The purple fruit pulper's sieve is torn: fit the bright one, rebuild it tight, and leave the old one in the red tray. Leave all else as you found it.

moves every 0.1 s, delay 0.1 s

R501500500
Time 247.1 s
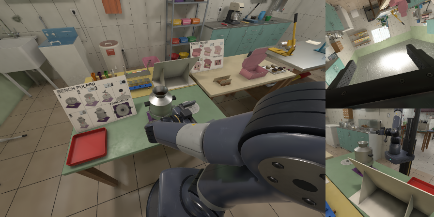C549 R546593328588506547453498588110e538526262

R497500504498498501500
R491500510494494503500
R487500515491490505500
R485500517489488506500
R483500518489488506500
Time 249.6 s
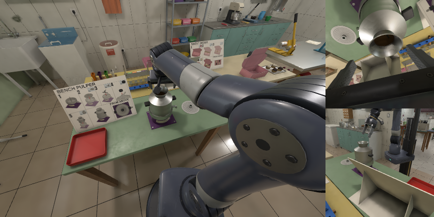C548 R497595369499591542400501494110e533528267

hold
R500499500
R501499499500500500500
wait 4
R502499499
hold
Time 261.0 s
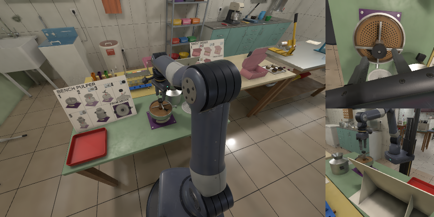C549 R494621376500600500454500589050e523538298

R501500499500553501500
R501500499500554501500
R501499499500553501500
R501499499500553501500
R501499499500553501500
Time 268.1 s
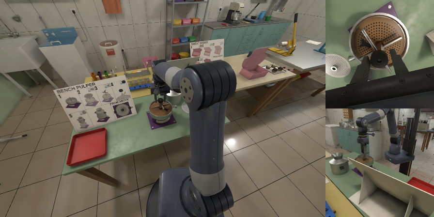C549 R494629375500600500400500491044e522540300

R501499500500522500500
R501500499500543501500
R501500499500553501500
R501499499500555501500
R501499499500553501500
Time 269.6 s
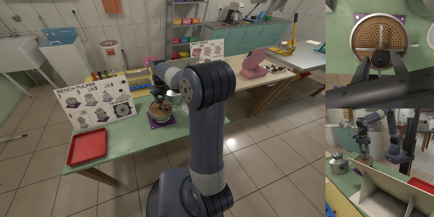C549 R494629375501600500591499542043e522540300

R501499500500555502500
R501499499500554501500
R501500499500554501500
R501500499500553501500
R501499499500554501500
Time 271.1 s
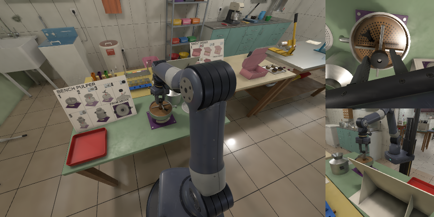C549 R494629375500600500419500441043e522540300

hold
R501500500500500500479
hold
R501499499
hold
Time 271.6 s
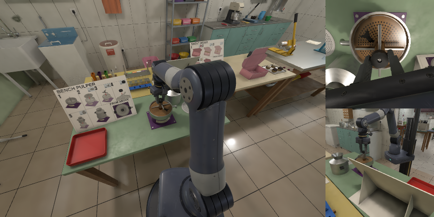C549 R494630376500600500418500443034e522540300

R500499498500496500500
R500499498500477500500
R500499498500456500500
R501499498500447499500
R501499499500445499500
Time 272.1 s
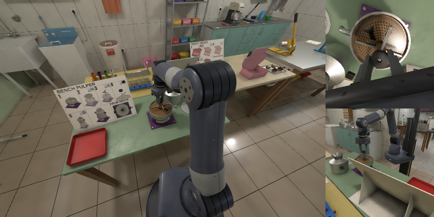C549 R494629375499600500459499409034e522540300

R501499499500445498500
R501498499501445498500
R501498499501445498500
R501498499501446499500
R501498499501446499500
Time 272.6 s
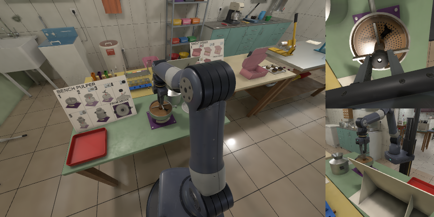C549 R494629375500600499557499418034e522540300

R501498499501445499500
R500498499501446499500
R500498499501446499500
R500498499501446499500
R500498499501446499500
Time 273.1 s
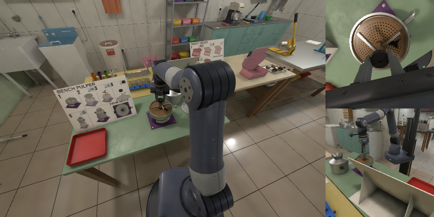C549 R494629375500600499600501506034e522540300

R500498499502445499500
R500498499502445499500
R500498499502445498500
R500498499502445498500
R500498499502446498500
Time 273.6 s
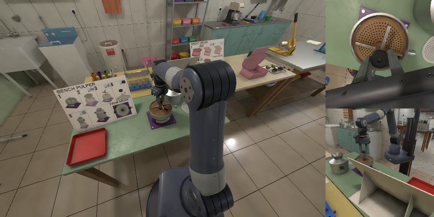C549 R494629375499600499546501589034e522540300

R500498499502446498500
R500497499502446498500
R500497499502445499500
R500497499502446499500
R500497499502446499500
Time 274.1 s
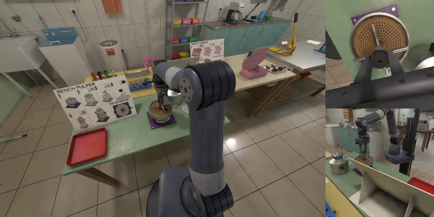C549 R494629375500600499448501585034e522540300

R500497499502445499500
R500497499501446500500
R500497499501446500500
R500497498501449500500
R500497498501468500500
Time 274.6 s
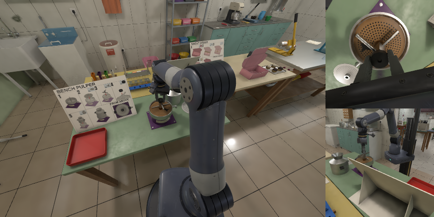C549 R494629376500600499400500501034e522540300

R500497498501489500500
hold
hold
R501499499500500500500
hold
hold
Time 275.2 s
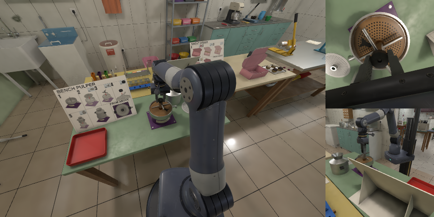C549 R494629376500600499400500490034e522540300

hold
R501499499500501500510
R501499499500501500509
hold
hold
R500499499501508500500
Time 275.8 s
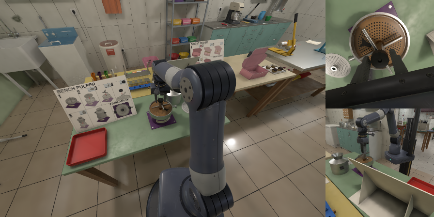C549 R494629376500600499400500491043e522540300

R500498499501529500500
R500498499500547501500
R501498499500553501500
R501499499500555501500
R501499499500555501500
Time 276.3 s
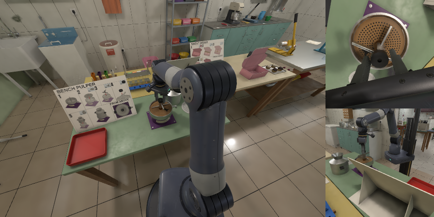C549 R494629375500600500425500566043e522539300

R501500499500553501500
R501500499500554501500
R501499499500554501500
R501499499500554501500
R501499499500554501500
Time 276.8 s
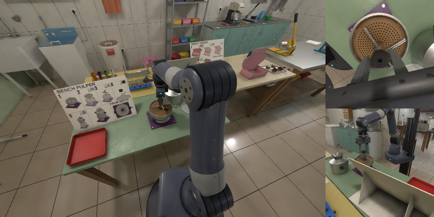C549 R494629375500600500517500599043e522539300

R500500499500555501500
R500500499500553501500
R501499500500554501500
R501499500500554501500
R501500499500554501500
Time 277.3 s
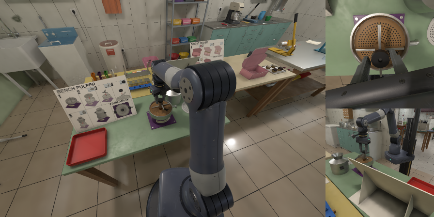C549 R494629376501600500593499536043e522540300

R501500499500554502500
R501499499500554502500
R501499499500554501500
R500499499500554501500
R500500499500554501500
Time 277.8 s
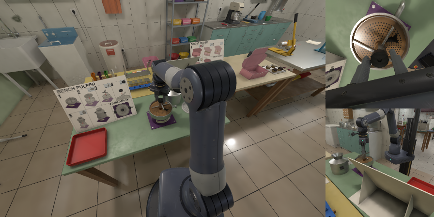C549 R494629375500600500579500438043e522540300

R501500499500554501500
R501499500500554501500
R501499500500555501500
R501500499500555501500
R501500499500553501500
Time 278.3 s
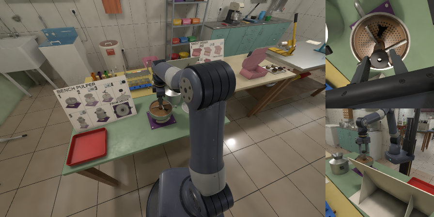C549 R494629375500600500488500401043e522540300

R501499499500554501500
R501499499500555501500
R501499499500546501500
R500499500501524501500
hold
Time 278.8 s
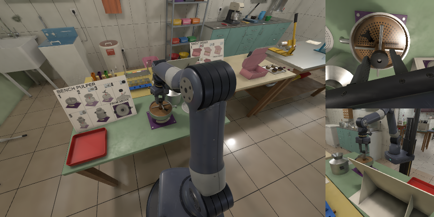C549 R494629376500600500419500442043e522540300

R501499499500501500500
R501499499500500500479
R501500499
hold
hold
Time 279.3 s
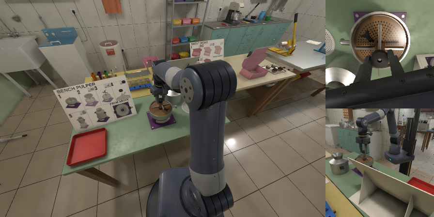C549 R494629376500600500418500443034e522539300

R500500498500491500500
R500499498500470499500
R500499498500453499500
R501499498500447498500
R501499499500446498500
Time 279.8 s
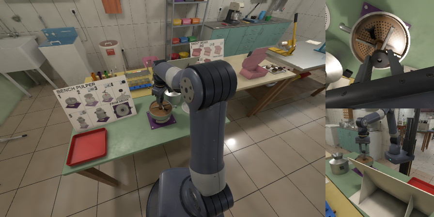C549 R494629375499600500465499406034e522540300

R501499499501445498500
R501499499501445498500
R501499499501446498500
R501499499501446499500
R501499499501446499500
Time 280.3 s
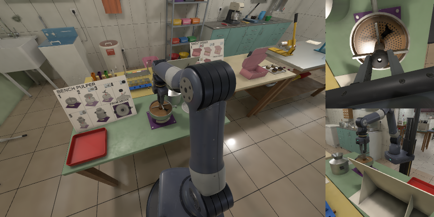C549 R494629375499600499562499422034e522540300

R501499499501446499500
R500499499501446499500
R500499499501446499500
R500499499501445499500
R500498499501445499500
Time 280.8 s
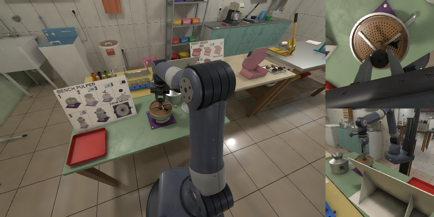C549 R494629375500600499599501513034e522540300

R500498499502446499500
R500498499502446498500
R500498499502446498500
R500498499501446498500
R500498499502446498500
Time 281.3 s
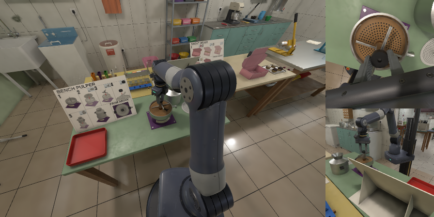C549 R494629375499600499540501592034e522540300

R500498499502447498500
R500498499502445499500
R500498499502445499500
R500498499502446499500
R500498499502446499500
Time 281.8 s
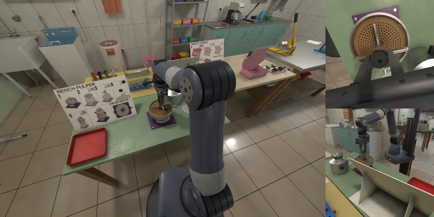C549 R494629375500600499442501582034e522540300

R500498499502446499500
R500498499501446500500
R500498498501445500500
R500498498501454499500
R500498498501476500500
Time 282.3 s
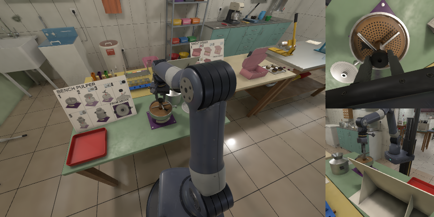C549 R494629376500600499400500498034e522540300

R500498498501493500500
hold
hold
R501499499500500500500
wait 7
R501499499500500500510
R501499499500500500509
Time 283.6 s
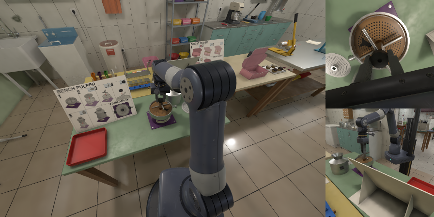C549 R494629376500600500400500491035e522540300

hold
hold
R501499499500503500500
R500499499501521500500
R500498499501542501500
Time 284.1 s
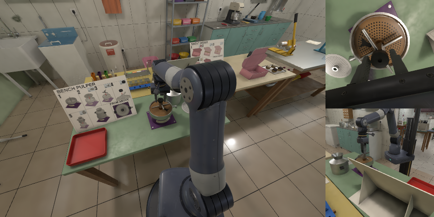C549 R494629376500600500400500505043e522540300

R500498499500552501500
R501499499500554501500
R501500499500554501500
R501499499500554501500
R501499499500555501500
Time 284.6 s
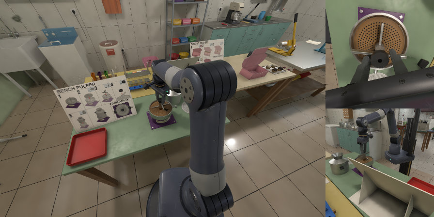C549 R494628375500600500451500587043e522539300

R501500499500554501500
R501500499500555501500
R501500500500554501500
R501499500500553501500
R501499499500554501500
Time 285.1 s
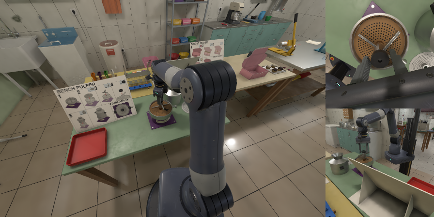C549 R494629376501600500549500587043e522540300

R501499499500555501500
R500499499500554502500
R500500499500554502500
R501500499500555501500
R501499499500554501500
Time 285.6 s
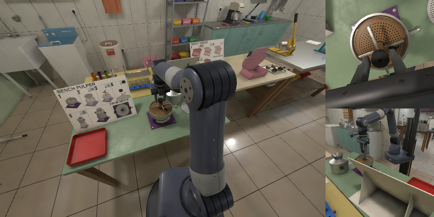C549 R494629375500600500600500503043e522540300

R501499499500554501500
R501499499500554501500
R501500500500554501500
R500500500500554501500
R500499499500553501500
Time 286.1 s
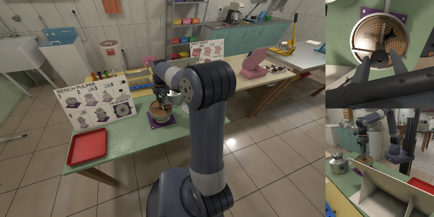C549 R494629376500600500554499416043e522540300

R501499499500554501500
R501499499500555501500
R501500499500555501500
R501500499500554501500
R501499499501553501500
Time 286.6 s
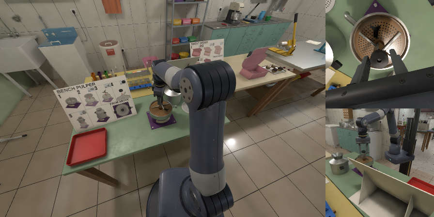C549 R494629375500600499456499410043e522540300

R501499499501552501500
R500499499500534501500
hold
R501500500500502500500
R501500500500500500479
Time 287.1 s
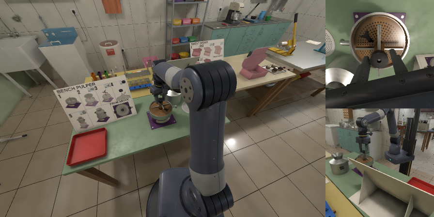C549 R494629375500600500418500443043e522540300

R501499499
hold
hold
R500499499500497500500
R500499499500479500500
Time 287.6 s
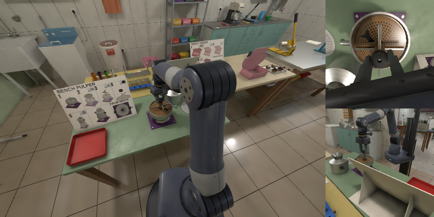C549 R494629376500600500419500442034e522540300

R500499499500458500500
R501499499500448499500
R501499499501447499500
R501498499501446499500
R501498499501446498500
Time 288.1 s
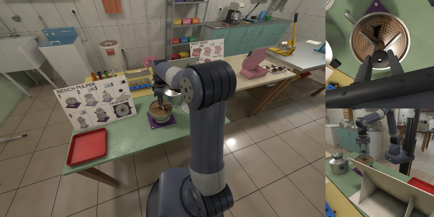C549 R494629375499600499496499400034e522540300

R501498499501445498500
R501498499501447499500
R501498499501446499500
R501498499502445499500
R501498499502445499500
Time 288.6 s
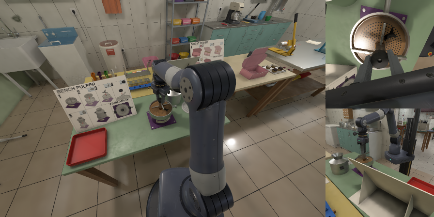C549 R494629375500600499584500446034e522540300

R500498499501446499500
R500498499501446499500
R500498499501445499500
R500498499501446499500
R500498499501446498500
